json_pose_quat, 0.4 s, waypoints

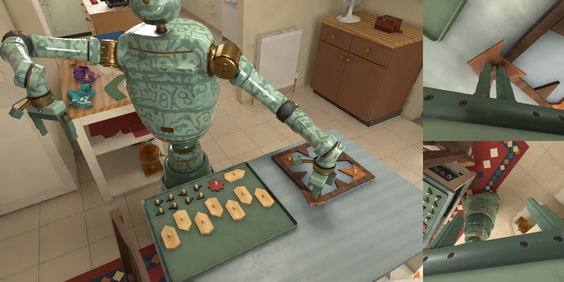R 424 -249 1120, 0 0 -100, 0 -100 0, 110. L 276 615 874, 1 -1 -100, -94 35 -1, 11. Base. Camera 998 463 1670, -74 -23 -63, -26 96 -5
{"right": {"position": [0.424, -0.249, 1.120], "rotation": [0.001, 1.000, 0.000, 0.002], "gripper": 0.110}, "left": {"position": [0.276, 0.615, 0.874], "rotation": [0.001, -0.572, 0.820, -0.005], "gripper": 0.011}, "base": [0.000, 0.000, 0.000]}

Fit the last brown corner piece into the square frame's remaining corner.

{"right": {"rotation": [0.001, 1.000, 0.000, 0.001]}, "left": {"position": [0.209, 0.635, 0.867], "rotation": [0.004, -0.670, 0.742, -0.001], "gripper": 0.000}}
